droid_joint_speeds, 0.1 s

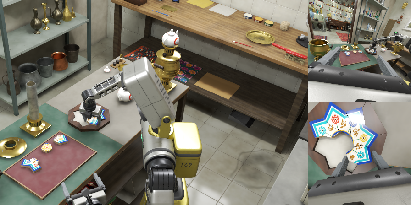R joints 88 83 -114 99 73 -74 -51, 341 -506 33, -8 -24 -97, -95 30 0, 71. L joints 0 40 29 132 -64 70 -34, 347 198 336, 39 -92 -7, -92 -39 2, 110. Torso joints 475. Base. Camera 247 1175 1461, -11 -79 -60, -99 7 9

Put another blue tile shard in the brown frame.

[0.20, 0.19, 0.24, 0.20, 0.05, -0.43, -0.11, 0.35, -0.01, -0.01, 0.02, 0.00, 0.01, 0.01, -0.01, 0.00, 0.000, 0.000, 0.000, 0.00]
